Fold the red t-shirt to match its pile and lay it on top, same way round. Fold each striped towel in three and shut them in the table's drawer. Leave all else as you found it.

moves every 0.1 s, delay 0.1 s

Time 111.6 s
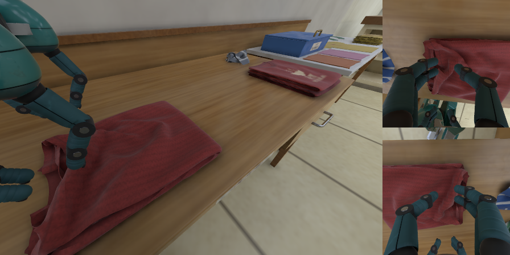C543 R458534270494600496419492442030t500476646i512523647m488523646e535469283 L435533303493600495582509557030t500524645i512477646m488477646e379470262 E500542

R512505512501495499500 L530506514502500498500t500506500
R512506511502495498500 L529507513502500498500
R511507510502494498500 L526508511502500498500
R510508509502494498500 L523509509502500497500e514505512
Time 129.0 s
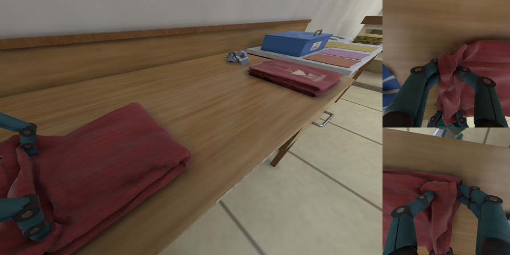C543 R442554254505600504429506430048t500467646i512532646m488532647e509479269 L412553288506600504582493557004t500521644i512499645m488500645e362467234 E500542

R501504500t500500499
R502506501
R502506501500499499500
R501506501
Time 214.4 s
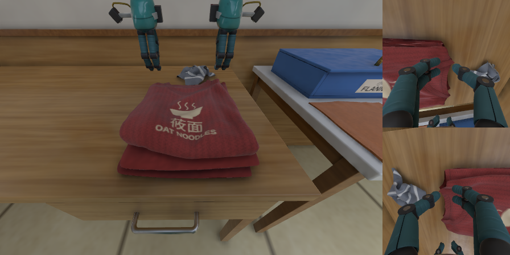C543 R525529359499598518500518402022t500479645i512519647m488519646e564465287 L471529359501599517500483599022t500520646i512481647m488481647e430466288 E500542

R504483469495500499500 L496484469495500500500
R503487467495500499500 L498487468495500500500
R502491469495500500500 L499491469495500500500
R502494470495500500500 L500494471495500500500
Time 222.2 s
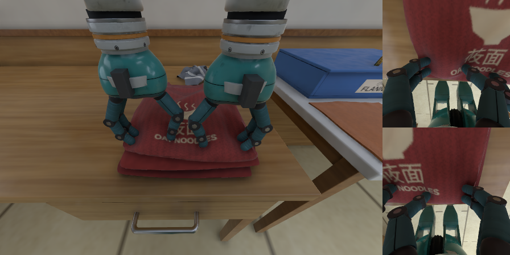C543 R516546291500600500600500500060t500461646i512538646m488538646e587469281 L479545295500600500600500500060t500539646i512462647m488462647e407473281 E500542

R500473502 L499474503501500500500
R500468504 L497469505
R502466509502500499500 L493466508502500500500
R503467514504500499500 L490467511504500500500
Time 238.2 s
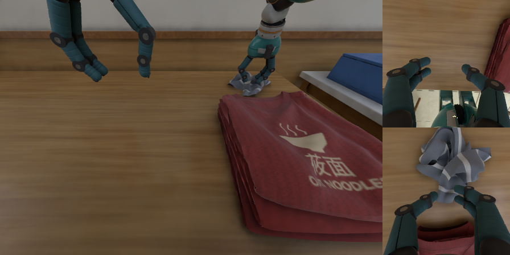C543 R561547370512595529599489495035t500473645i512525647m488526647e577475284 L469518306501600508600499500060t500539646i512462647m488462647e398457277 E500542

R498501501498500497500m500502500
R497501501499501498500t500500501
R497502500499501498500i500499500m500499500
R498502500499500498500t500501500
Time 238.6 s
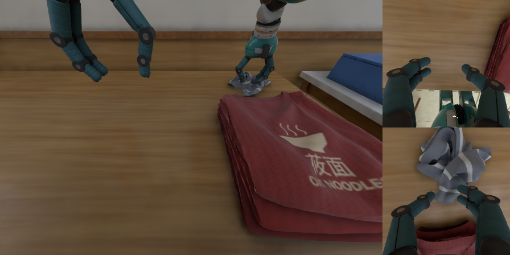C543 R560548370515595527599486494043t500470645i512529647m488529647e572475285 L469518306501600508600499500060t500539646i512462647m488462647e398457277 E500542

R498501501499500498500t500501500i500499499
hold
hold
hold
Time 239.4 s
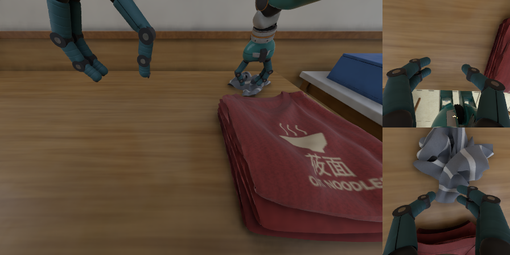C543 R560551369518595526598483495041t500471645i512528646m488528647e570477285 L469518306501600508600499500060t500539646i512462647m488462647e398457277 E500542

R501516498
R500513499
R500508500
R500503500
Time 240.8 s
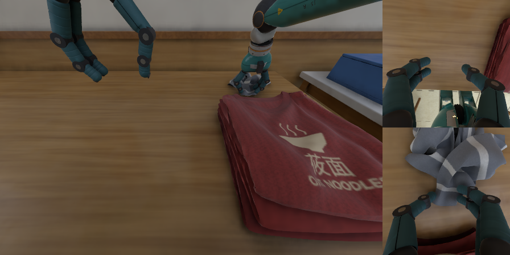C543 R560558369517595526599484495039t500472645i512528646m488528647e567482285 L469518306501600508600499500060t500539646i512462647m488462647e398457277 E500542

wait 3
Rt500498501
hold
hold
Rt500504501i500496501m500494500
Ri500496500
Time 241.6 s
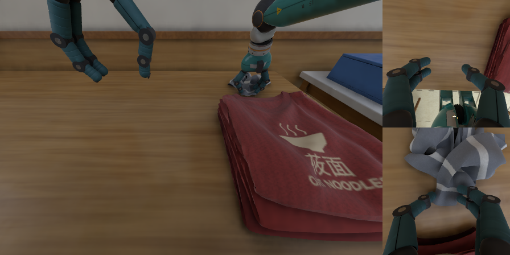C543 R560558369518595525598483494039t500472645i512528646m488528647e566482285 L469518306501600508600499500060t500539646i512462647m488462647e398457277 E500542

Rt500504500i500495500m500494500
R502503500500500499500t500505500i500494500m500494500
Rt500505500m500494500
Rt500505500i500495500m500494500
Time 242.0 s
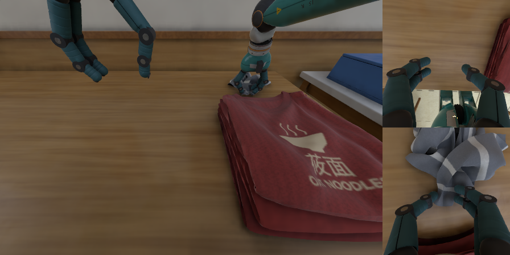C543 R560558369517595525598483494029t500476645i512522647m488521647e566482285 L469518306501600508600499500060t500539646i512462647m488462647e398457277 E500542

Rt500505500i500495500m500494500
Rt500505500i500494500m500494500
Rt500505500i500495500m500494500
R502503500t500505500i500494500m500494499
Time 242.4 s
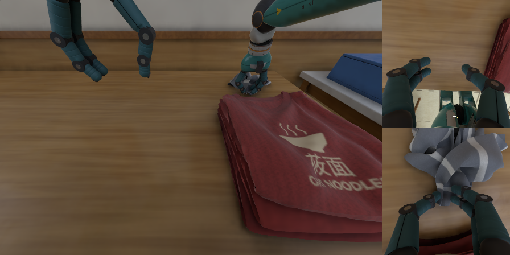C543 R560558369518595525598483494017t500482645i512516647m488515647e566482285 L469518306501600508600499500060t500539646i512462647m488462647e398457277 E500542

Rt500505500i500494500m500494499
Rt500504500m500494499
R500503500t500504500i500494500m500495500
Rt500504500i500494500m500495500
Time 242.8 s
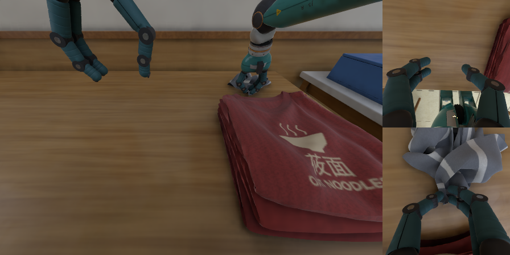C543 R561558369518595525598483494005t500487645i512511647m488509647e566482285 L469518306501600508600499500060t500539646i512462647m488462647e398457277 E500542

R500503500t500504500i500494500m500495500
Rt500505500i500494500m500494500
Rt500505500i500493499m500499500
Rt500502499i500496499m500498499
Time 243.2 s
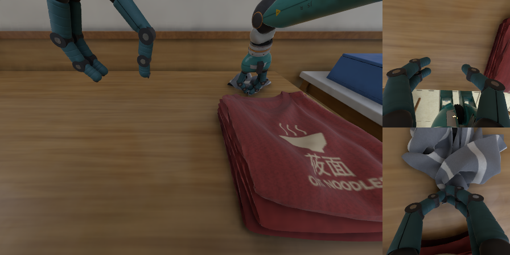C543 R561558369518595525598482494000t500489646i512506648m488507647e565482285 L469518306501600508600499500060t500539646i512462647m488462647e398457277 E500542

Rt500512495i500489495m500490496
Rt500521488i500482490m500481491
Rt500528483i500476486m500476487
Ri500479488
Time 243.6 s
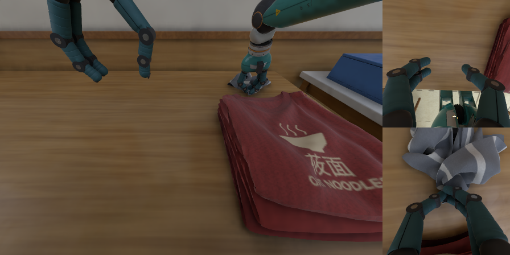C543 R561558369518595525598482494000t500493645i512500645m488506647e565482285 L469518306501600508600499500060t500539646i512462647m488462647e398457277 E500542

Rt500524485i500486492m500477488
Ri500488493
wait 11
R500497499
R499493498
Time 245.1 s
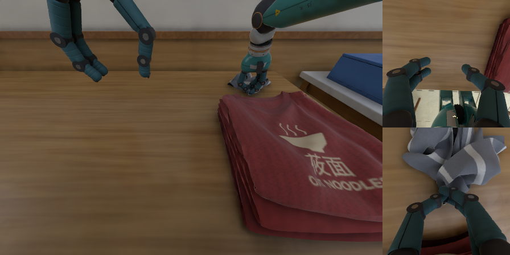C543 R561558369518595525598482494000t500494644i512494643m488506647e565482285 L469518306501600508600499500060t500539646i512462647m488462647e398457277 E500542

R500486499t500522487i500490494m500479489
R500482499t500516492i500494497m500483493
R500481499500500501500t500510495i500499499m500488495
R499483499
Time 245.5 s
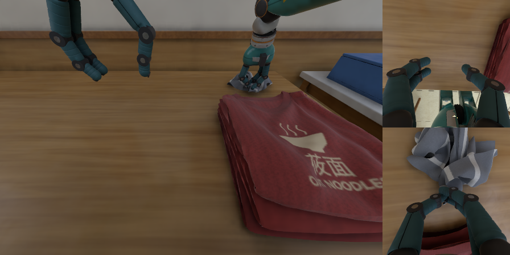C543 R560552369518595525598483494000t500494645i512495643m488506647e570478285 L469517306501600509600499500060t500539646i512462647m488462647e398457277 E500542

R500484499
R499488499
R500494499
hold
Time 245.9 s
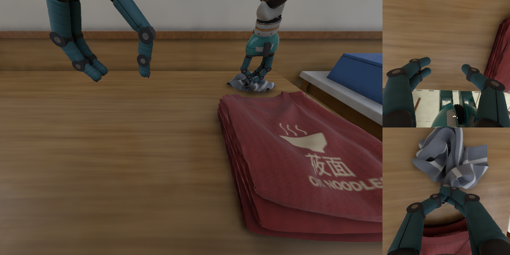C543 R560546368517595525598483494000t500493645i512496643m488506647e573474285 L469517306501600508600499500060t500539646i512462647m488462647e398457277 E500542

hold
hold
R500500500
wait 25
R500494500501500500500 L498500499
R500487500502499501500 L496500499
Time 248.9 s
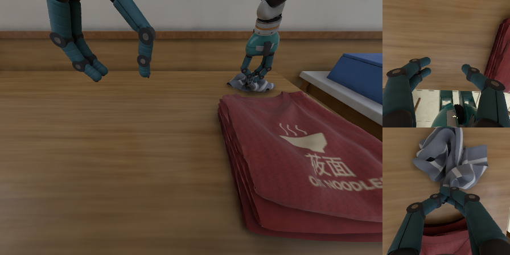C543 R560546368517595525598484494000t500494645i512496643m488506647e573474285 L469518306501600508600499500060t500539646i512462647m488462647e398457277 E500542

R500482501503499501500 L495500498
R499481500503500501500 L494500497
R498480500503500501500 L493500498
R498477500503499502500 L492500498
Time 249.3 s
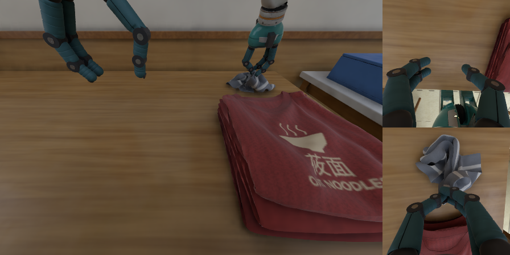C543 R560539369516594529599485494000t500493645i512496643m488506647e578470284 L467518305501600508600499500060t500539646i512462647m488462647e396457276 E500542

R498475500503499502500 L492500497
R497474500504500501500 L492500497
R495472500504500501500 L491500497500501500500
R495471500504499502500 L490500497
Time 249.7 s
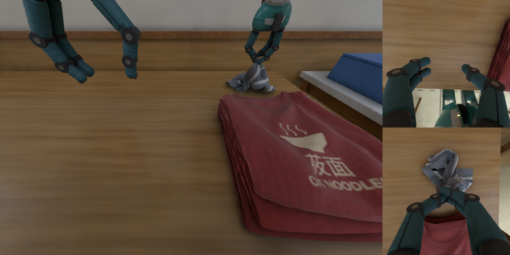C543 R559528369514593534599487494000t500493645i512496643m488506647e583464283 L464517304501600509600499500060t500539646i512462647m488462647e393457274 E500542

R495470500504499502500 L490500497
R493468500505499502500 L489500496
R492467500505499502500 L489500496
R491466499505499502500 L488500497
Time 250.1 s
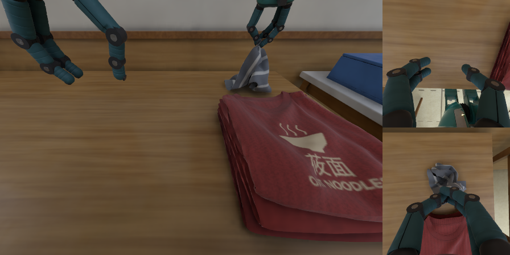C543 R556515369511591541599490495000t500493645i512496643m488506647e587457281 L459517303501600509600499499060t500539646i512462647m488462647e389456271 E500542

R488465499504499502500 L488500496500500501500
R485464499504498503500 L488500496
R482463499505498503500 L487500496
R481463499505499503500 L486500496
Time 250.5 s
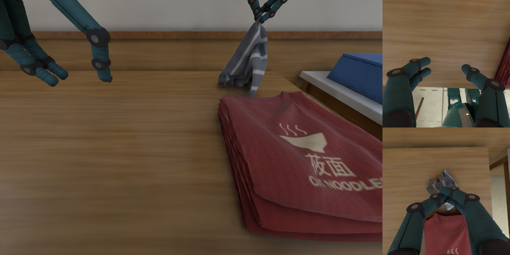C543 R551500369507588547600494496000t500493645i512496643m488506647e588451280 L454517301500600509600500499060t500539646i512462647m488462647e385456267 E500542

R478464499505499502500 L487500496
R476467499505498502500 L487500496
R474469499505498503500 L486500496
R473470499505498503500 L486500496
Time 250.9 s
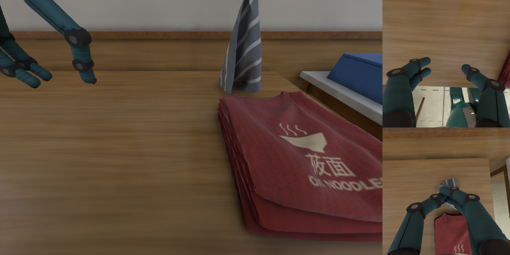C543 R541484369503584554600498498000t500493645i512496643m488506647e585444280 L448517300500600509600500499060t500539646i512462647m488462647e381455263 E500542

R470473497504496501500 L486500497
R468475496503495500500 L486500497
R465477494503495500500 L486500497
R464478493503495501500 L486500497
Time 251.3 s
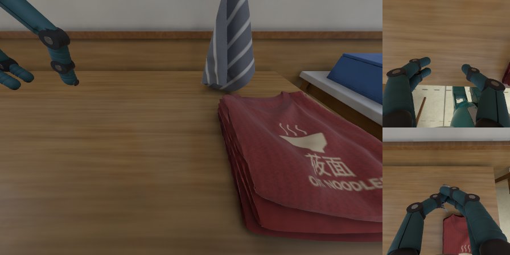C543 R528472369498581559600500503000t500493645i512496643m488506647e579439281 L442517298500600509600500499060t500539646i512462647m488462647e376454258 E500542

R463480491503494501500 L487500497
R464482489503494500500 L487500497
R466486488503495500500 L487500498
R469489488502495500500 L488500498
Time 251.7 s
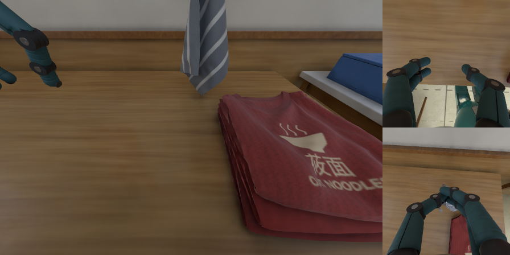C543 R513463365493578562599500512000t500493645i512496643m488506647e571435281 L436517297500600509600500499060t500539646i512462647m488462647e373453253 E500542

R474493488 L488500498
R477494486499498500500 L489500498
R479496483498499500500 L489500499
R481497480498500499500 L490500499
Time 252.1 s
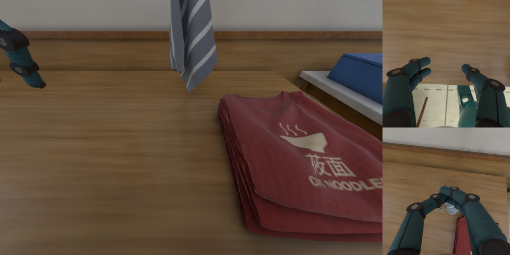C543 R500459360489577563599500517000t500494645i512496643m488506647e564432281 L431517296500600509600500499060t500539646i512462647m488462647e370452249 E500542

R482497477498500499500 L490500499
R484497476497500500500 L490500500
R487498477497500500500 L491500500
R489499477 L492500500
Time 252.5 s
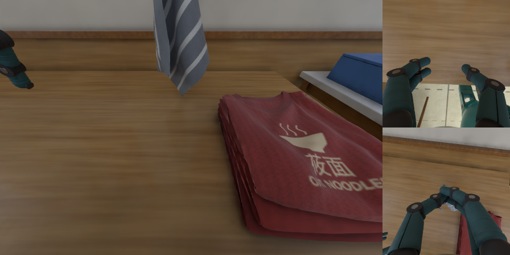C543 R492458351490579560599500517000t500494645i512496643m488506647e561430280 L427517296500600509600500499060t500539646i512462647m488462647e368451245 E500542

R490500478498500499500 L493500500
R491500480 L494500500
R492500482498500500500 L494500500
R493500484498500500500 L495500500
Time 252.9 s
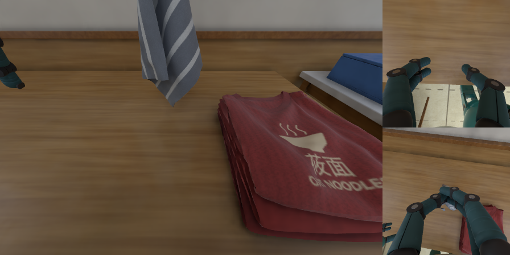C543 R487458341490581558599500517000t500494645i512496643m488506647e559428280 L424517296500600509600500499060t500539646i512462647m488462647e367451243 E500542

R496499491
hold
hold
hold
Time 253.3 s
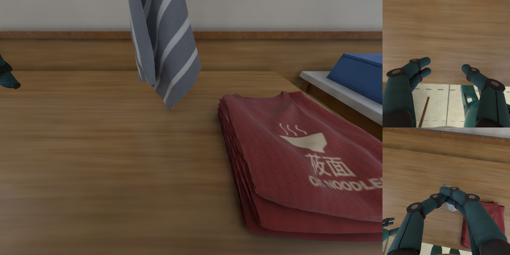C543 R485457337490582557599500517000t500494645i512496643m488506647e559427279 L422517296500600509600500499060t500539646i512462647m488462647e367451242 E500542

L500500500
hold
L499499500
hold
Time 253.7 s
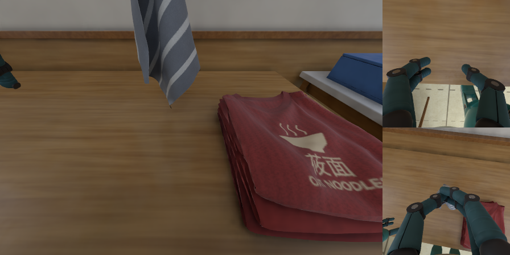C543 R485457337490582557599500517000t500494645i512496643m488506647e558427279 L422517296500600509600500499060t500539646i512462647m488462647e367451242 E500542

L500499501
hold
hold
hold
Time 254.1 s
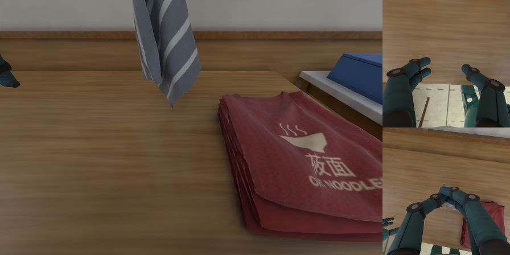C543 R485458337490582557599500517000t500494645i512496643m488506647e558427279 L422517296500600509600500499060t500539646i512462647m488462647e367451242 E500542

hold
hold
hold
hold
